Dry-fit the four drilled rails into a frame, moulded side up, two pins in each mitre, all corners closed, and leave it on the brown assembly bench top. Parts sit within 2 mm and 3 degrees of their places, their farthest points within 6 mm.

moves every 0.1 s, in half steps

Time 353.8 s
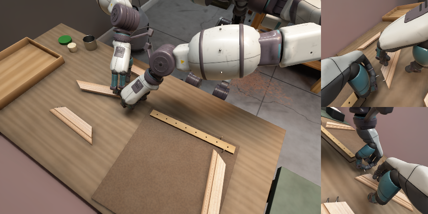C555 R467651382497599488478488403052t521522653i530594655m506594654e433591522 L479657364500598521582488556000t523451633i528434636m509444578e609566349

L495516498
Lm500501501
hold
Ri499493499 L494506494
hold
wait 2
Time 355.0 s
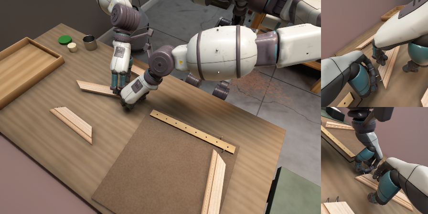C555 R467651382497599488478488403052t521522653i530594654m506595654e433591522 L478659366500598521582488556000t524451633i530434636m509444578e608566349

hold
Ri499493500m501504503 L495506496
hold
Rm500503503
hold
Rm499503503
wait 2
Rm499502503
L494508497
Ri501494500
L493506499
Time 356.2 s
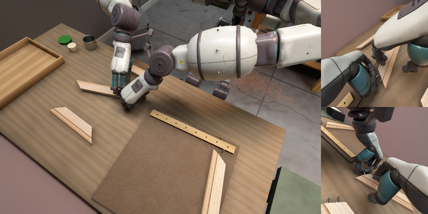C555 R467651382497599488478488403052t521522653i529594654m506595654e433591521 L478659366500598521582488556000t524451633i530434636m509444578e608566349

Rm499502503 L491506500
L491506500
L492506498
Ri502494500
L494508497
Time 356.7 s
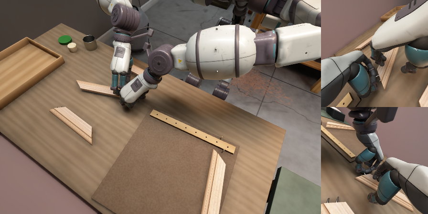C555 R467651382497599488478488403052t521522653i529594654m506595654e433591521 L478658367500598521582488556000t524451633i530434636m509444578e607566349

Rm498501503 L495510498
Ri502494501 L495508498t503490494i500508495
Li500509495
Li500508495
Ri502495500 L492506498t504490495
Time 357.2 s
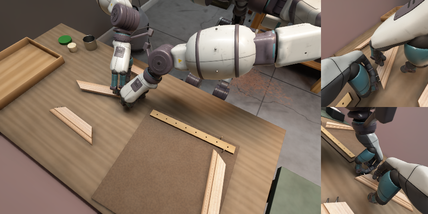C555 R467651382497599488478488403052t521522653i530594655m505595655e433591522 L478659367500598521582488556000t525451633i528434636m509444578e607566349

hold
hold
Lt502488493i502510494
Rm499501502 Lt502490494i502508495
hold
Ri501496499
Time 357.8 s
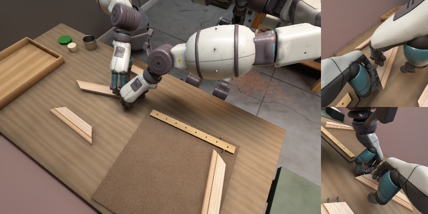C555 R467651382497599488478488403052t521522653i530593655m505594655e433591522 L478659367500598521582488556000t526451633i528434636m509444578e607566349

Lt501489494i501509495
Lt501490494i501508495
hold
hold
Ri500496501m500501503 L493506495
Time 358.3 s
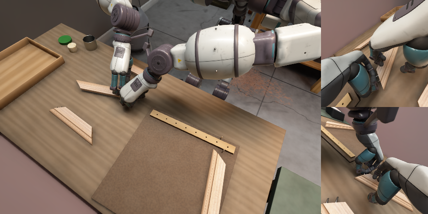C555 R467651382497599488478488403052t521522653i530594654m505595654e433591521 L478659367500598521582488556000t526451633i528434636m509444578e607566349

L490506494
hold
Lt501488493i501510494
Lt502486492i502512493m500500501
Lt502484491i503513492
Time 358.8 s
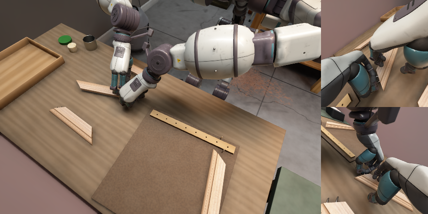C555 R467651382497599488478488403053t521522653i530594655m505595654e433591522 L477659367500598521582488556000t525451634i528434636m509444578e606566349

Lt502482489i503515490
Lt503481488i504517489
Rm500500502 Lt503480487i504518488
L495508496
Rm501500502 L498508496
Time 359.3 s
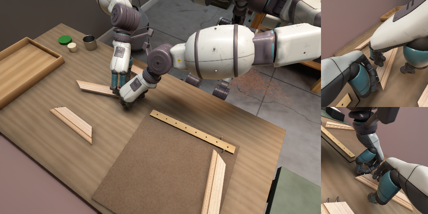C555 R467651382497599488478488403053t521522653i530594655m505595654e433591522 L477659368500598521582488556000t525451634i528435636m509444579e606566349

hold
Lt502483490i503514490m500500499
Lt501487493i502511493m500499498
Ri499496500m501499502 Lt501490494i502508495
hold
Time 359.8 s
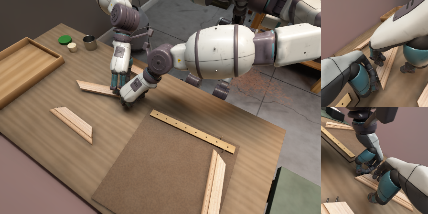C555 R467651382497599488478488403052t521522653i530594655m506595654e433591522 L477659368500598521582488556000t525451634i528434636m509443577e606566349

Lm500500501
hold
L494506497
L493506499
hold
